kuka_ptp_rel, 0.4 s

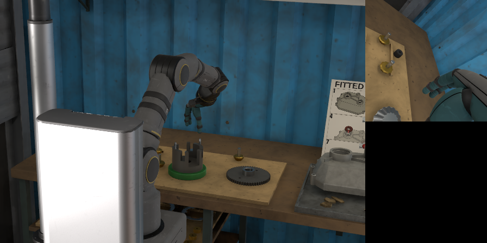R joints 7 37 -1 75 43 49 -80, 618 24 128, 9 0 -100, 67 74 6, 62, tips 13 5 106, 18 77 107, 3 81 106. Torso joints 535. Base. Camera -1179 -529 760, 90 30 -31, 32 -95 2

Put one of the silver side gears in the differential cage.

PTP_REL {A1 -0.26, A2 5.81, A3 -0.08, A4 -3.52, A5 -1.13, A6 0.44, A7 1.25}
GRIP(71.8)
SET_thumb({thumb_x 0.9, thumb_y -0.3, thumb_z -0.2})
